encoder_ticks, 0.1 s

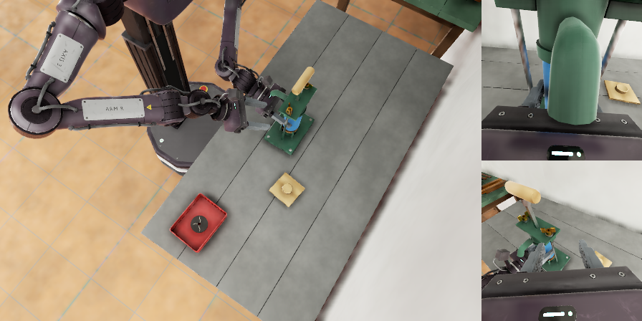R joints 83 77 -119 129 2 -16 72, 480 -137 1066, 66 56 -50, 65 -76 0, 60. L joints 9 5 -68 70 60 -14 24, 524 -1 883, 97 1 -25, 1 -100 -1, 57. Torso joints 854. Base. Camera 697 -558 1974, -20 28 -94, 83 56 -1
2990,2930,698,3515,2074,1868,2871,60,2150,2108,1280,2849,2731,1884,2317,57,854,0,0,2048

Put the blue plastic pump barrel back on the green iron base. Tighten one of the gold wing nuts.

2989,2931,697,3516,2075,1867,2869,60,2148,2108,1279,2849,2735,1890,2316,40,854,0,0,2048
